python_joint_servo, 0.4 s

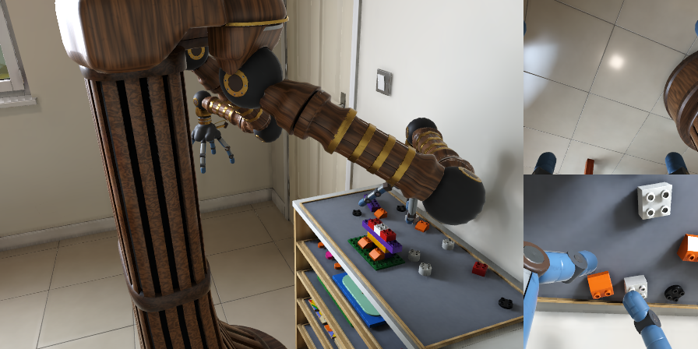R joints 52 64 -100 109 61 -81 10, 630 -157 84, 10 12 -99, 64 75 16, 44, tips 0 -32 179, 146 0 158, 0 32 179, -144 0 159. L joints 10 44 92 104 -44 -99 38, 250 730 15, 0 0 -100, 86 -50 0, 195, tips 0 110 179, 110 0 179, 0 -110 179, -110 0 179. Torso joints 412. Base. Camera -238 -1031 767, 36 83 -42, 91 -41 -4
right.servo_j([0.910, 1.111, -1.745, 1.908, 1.056, -1.410, 0.180])
right.gripper.move(0.044)
right.move_thumb(0.000, -0.032, 0.179)
right.move_index(0.146, 0.000, 0.158)
right.move_middle(0.000, 0.032, 0.179)
right.move_ring(-0.144, 0.000, 0.159)
left.servo_j([0.182, 0.760, 1.607, 1.820, -0.773, -1.729, 0.660])
left.gripper.move(0.195)
left.move_thumb(0.000, 0.110, 0.179)
left.move_index(0.110, 0.000, 0.179)
left.move_middle(0.000, -0.110, 0.179)
left.move_ring(-0.110, 0.000, 0.179)
torso.move(0.412)
base.move(0.000, 0.000, 0.000)

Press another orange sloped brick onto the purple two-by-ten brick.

right.servo_j([0.838, 1.032, -1.675, 1.784, 0.926, -1.447, 0.584])
right.move_thumb(0.000, -0.032, 0.178)
right.move_ring(-0.146, 0.000, 0.157)
